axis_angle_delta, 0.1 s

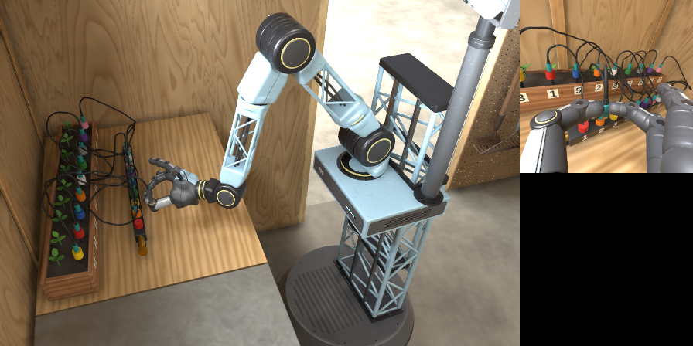R 745 -123 1044, 80 -56 -23, -55 -83 12, 4, tips 0 -15 156, 30 94 176, 0 12 160, -30 95 177. Base. Camera 822 1015 2073, -28 -70 -66, -93 36 2

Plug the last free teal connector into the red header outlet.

position: 2.9 1.7 -3.0; rotation: 0.23 -0.93 -0.29 7.0; gripper: 0.0; thumb: 0.0 2.3 -1.5; middle: 0.0 -3.7 -3.1; ring: 0.0 -0.1 0.0
base: 0.0 0.0 0.0
